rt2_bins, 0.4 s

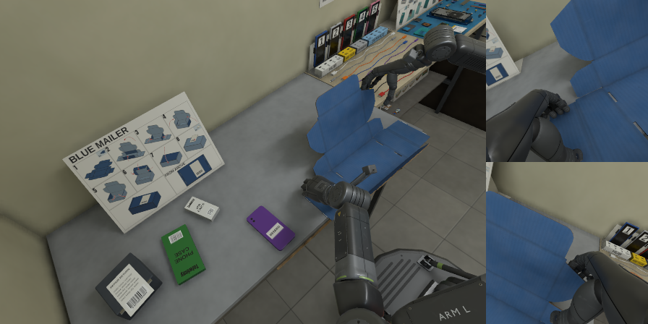R 535 -150 962, -3 30 -95, 100 -1 -4, 71, tips 15 4 124, 21 91 126, 4 89 125, -12 90 122, -28 91 109. L 443 190 819, 3 -25 -97, -100 0 -3, 68, tips 13 -5 124, 21 -85 126, 5 -90 125, -12 -89 121, -28 -92 108. Base. Camera 177 598 1575, 57 -31 -76, -62 -78 -14

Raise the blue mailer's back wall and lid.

0 72 123 130 130 116 166 72 128 128 128 128 127 127 128 128 128 128 128 128 128 128 128 128 128 128 128 128 128 81 128 132 128 128 127 128 128 126 128 128 128 128 128 128 128 128 128 128
